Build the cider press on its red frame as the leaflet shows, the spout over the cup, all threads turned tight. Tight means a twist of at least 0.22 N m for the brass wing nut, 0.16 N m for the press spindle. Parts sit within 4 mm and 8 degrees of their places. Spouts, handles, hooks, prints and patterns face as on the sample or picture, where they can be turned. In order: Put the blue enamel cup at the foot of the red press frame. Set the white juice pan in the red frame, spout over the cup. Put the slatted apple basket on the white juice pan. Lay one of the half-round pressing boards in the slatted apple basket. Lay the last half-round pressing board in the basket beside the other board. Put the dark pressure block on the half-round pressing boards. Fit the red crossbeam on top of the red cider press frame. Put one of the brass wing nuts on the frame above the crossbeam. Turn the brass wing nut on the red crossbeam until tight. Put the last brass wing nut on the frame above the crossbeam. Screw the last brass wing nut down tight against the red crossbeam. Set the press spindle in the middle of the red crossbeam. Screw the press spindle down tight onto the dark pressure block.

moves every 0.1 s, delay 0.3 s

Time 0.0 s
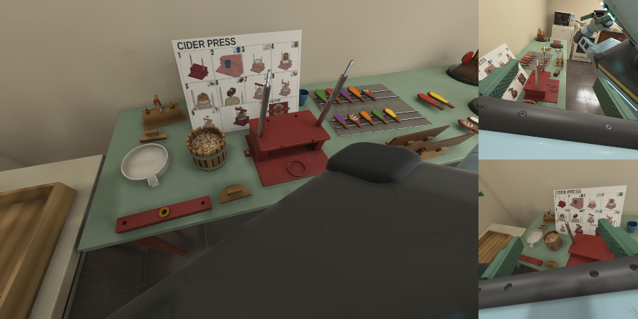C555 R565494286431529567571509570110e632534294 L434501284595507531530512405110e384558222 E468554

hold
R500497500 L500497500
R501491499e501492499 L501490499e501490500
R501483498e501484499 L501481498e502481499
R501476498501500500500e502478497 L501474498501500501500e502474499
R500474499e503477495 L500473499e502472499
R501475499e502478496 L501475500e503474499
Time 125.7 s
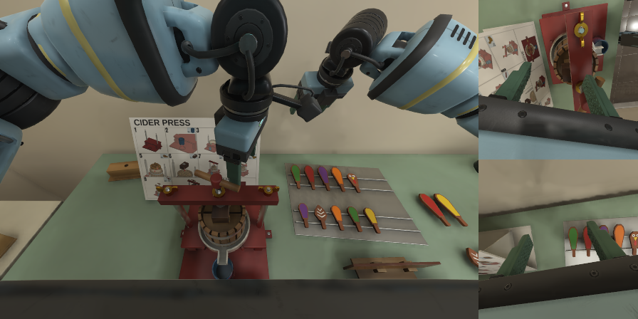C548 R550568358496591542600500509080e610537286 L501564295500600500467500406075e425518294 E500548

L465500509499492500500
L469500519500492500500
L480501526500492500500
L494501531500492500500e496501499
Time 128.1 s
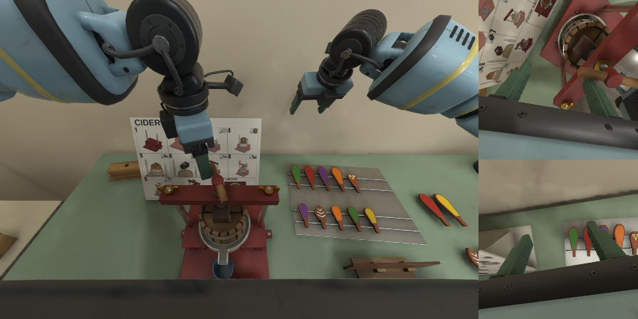C548 R550568359496591542600500509080e610537286 L482565305500600499539499408076e408519290 E500548

L516500475500492500500e511491500
L505500468500492500500e499489496
L491501468500492500500
L479501473500492500500
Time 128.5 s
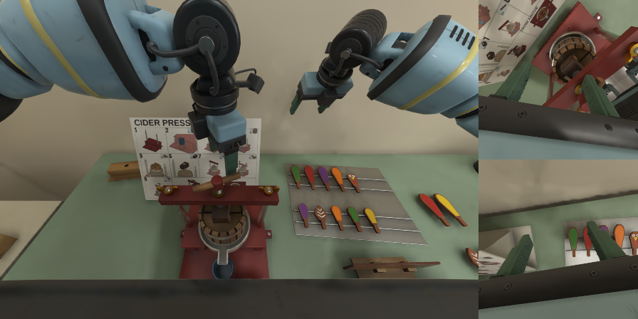C548 R550568358496591542600500509080e610537286 L492565301500600500550500414075e417516292 E500548

L473501480500492500500
L475500488500494499500
L486500494500497500500
L500500496
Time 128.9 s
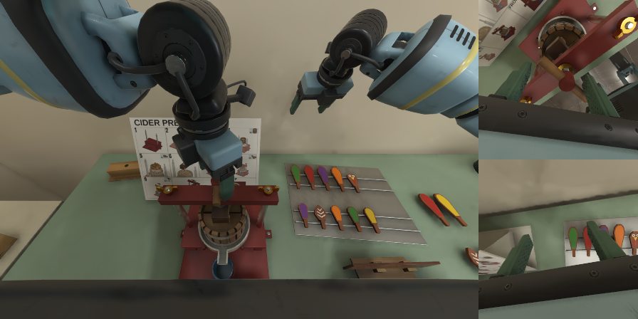C548 R550568359496591542600500509080e610537286 L486566290500600500561500421076e409514289 E500548

L513500499
L523500503499500500500
L522500504
hold
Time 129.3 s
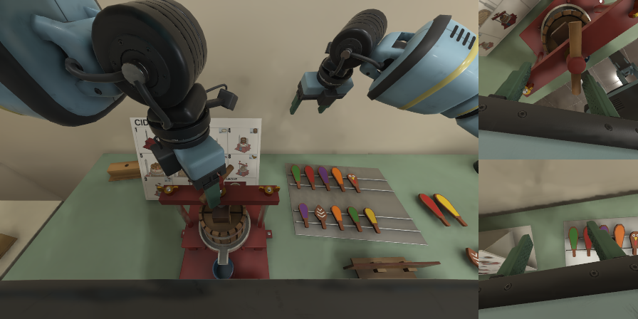C548 R550568358496591542600500509080e610537286 L484566288500600500563500422076e408514288 E500548

L502500501
hold
L500500500500500500460
L501500500500500500460
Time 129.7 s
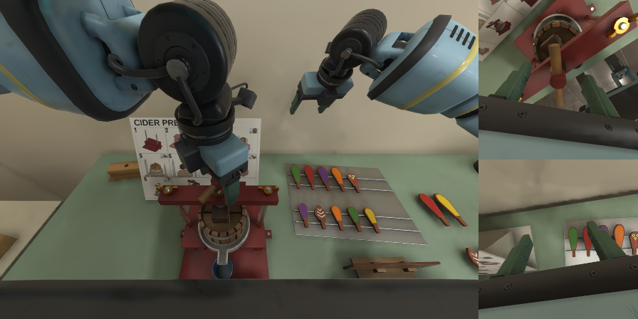C548 R550568359496591542600500509080e610537286 L490566289500600499563500422076e413513290 E500548

L500500500500500500460
L500500500500500500460
L500500500500500500460
L500500500
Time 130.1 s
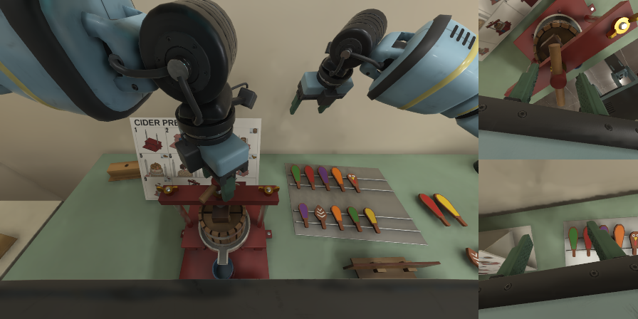C548 R550568358496591542600500509080e610537286 L490566289500600499563500422040e413513290 E500548

hold
hold
hold
hold
L500500500500514500500
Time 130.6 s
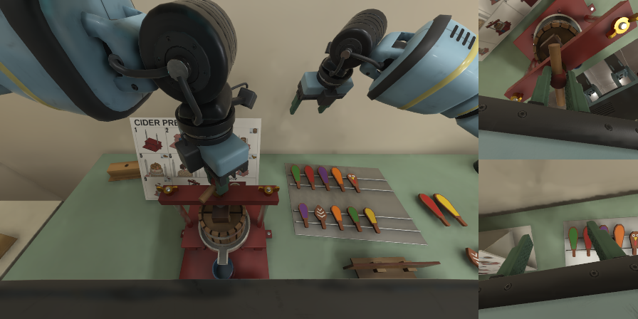C548 R550568359496591542600500509080e610537286 L490566289500600499563500422020e413513290 E500548

L500500500500529500500
L500500500500538500500e501507503
L500500500500541500500
L500500500500541500500
L500500500500540500500
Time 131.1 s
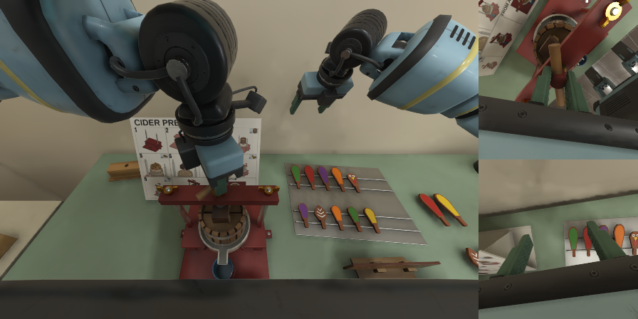C548 R550568359496591542600500509080e610537286 L490566289500600500532500405020e414516291 E500548

L500500500500533500500
L500500500500524500500
L500500500500514500500
hold
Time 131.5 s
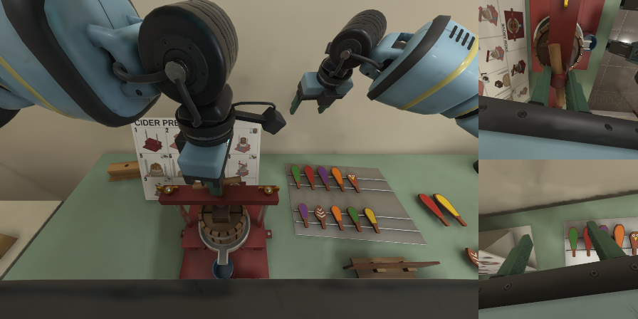C548 R550568359496591542600500509080e610537286 L490566289500600500477500403020e414521293 E500548

hold
L500500500500501500523
hold
hold
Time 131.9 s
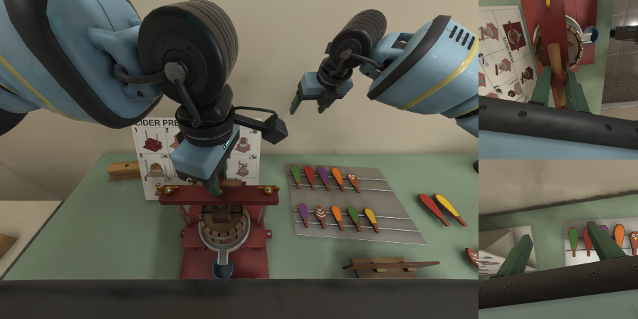C548 R550568359496591542600500509080e610537286 L490566289500600500466500406021e414522293 E500548

L500500500500500500500
L500498500
L500489500
L499480500500500500536
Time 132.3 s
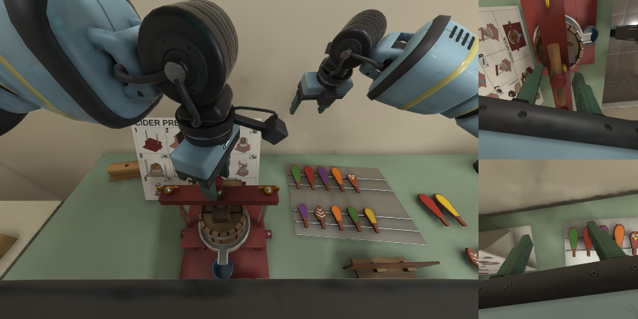C548 R550568359496591542600500509080e610537286 L490566289500600500465500406044e414522293 E500548

Re500499500 L493474502e494485493
L486475506
L475482510
L465491514
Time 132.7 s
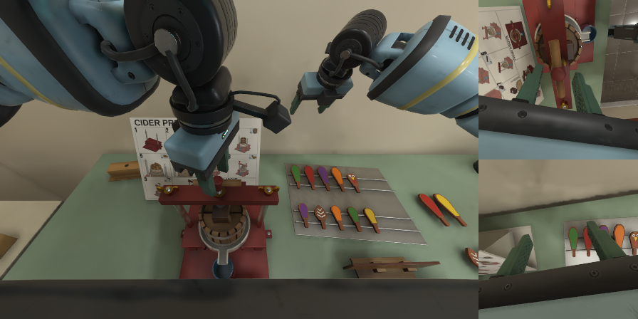C548 R550568359496591542600500509080e610537286 L489559289500600500465500406057e413518292 E500548

L456497517e459500481
L451499519e457498476
L449499520e459506477
L449500520e462512478
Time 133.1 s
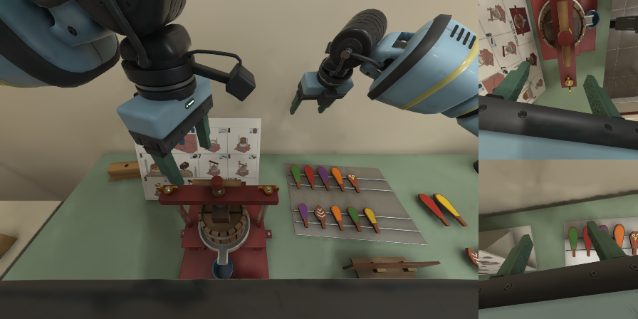C548 R550568358496591542600500509080e610537286 L475553295500600500465500406080e401517286 E500548

L449501520e466504474
L449500521e469502473
L449499520
L449500520500500500500
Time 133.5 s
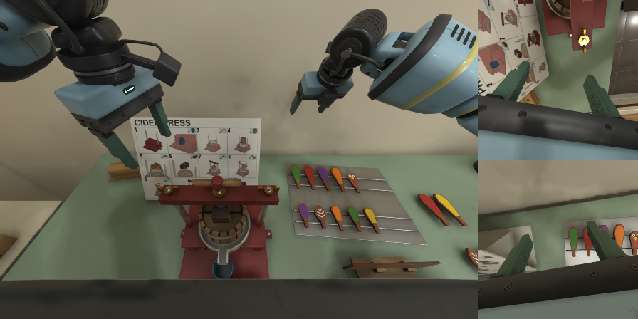C548 R550568358496591542600500509080e610537286 L450554304500600500465500406080e384519275 E500548

L449501520
L450500520
L455500518e488504485
L460499516e491495485
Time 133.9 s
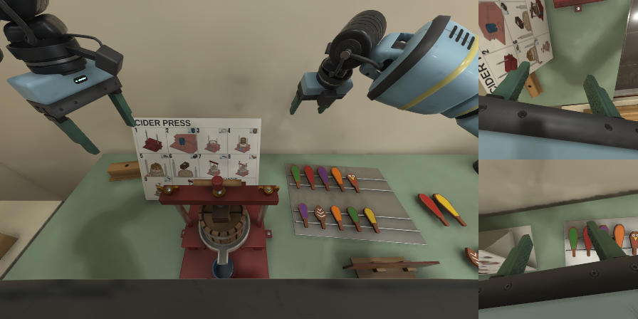C548 R550568359496591542600500509080e610537286 L430554312501600500465500406080e374524266 E500548

L470499512
L480499508
L490501504
hold
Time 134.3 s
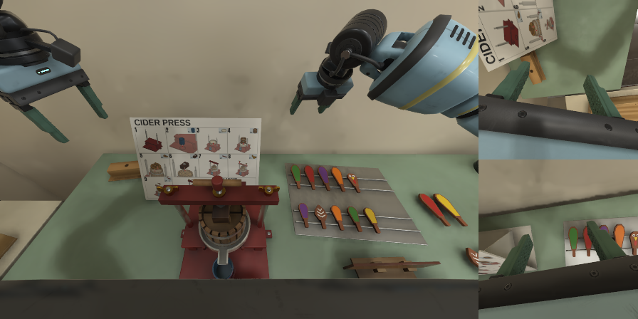C548 R550568359496591542600500509080e610537286 L413554319501600500465500406080e370524260 E500548

hold
hold
hold
hold
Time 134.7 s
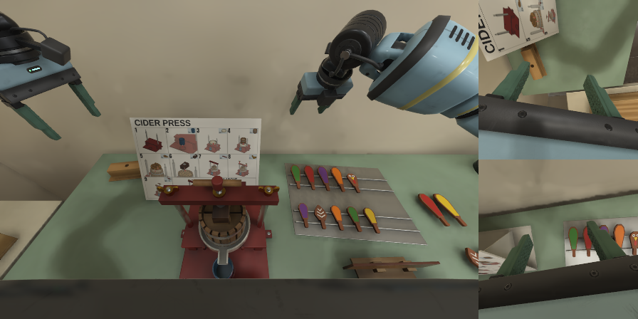C548 R550568359496591542600500509080e610537286 L410554319500600500465500406080e369525260 E500548

hold
hold
hold
hold
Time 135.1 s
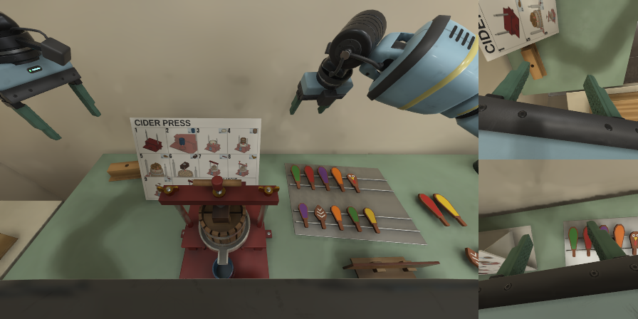C548 R550568359496591542600500509080e610537286 L410554319500600500465500406080e369525260 E500548

hold
hold
hold
hold
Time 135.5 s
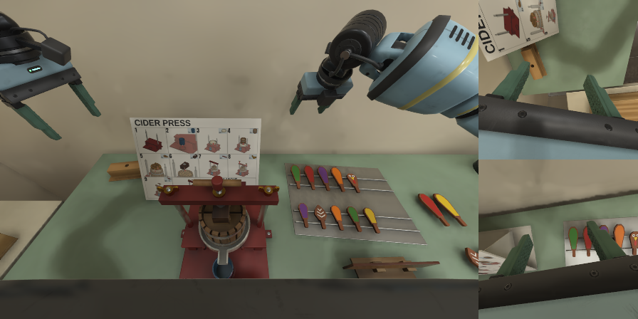C548 R550568359496591542600500509080e610537286 L410554319500600500465500406080e369525260 E500548

done
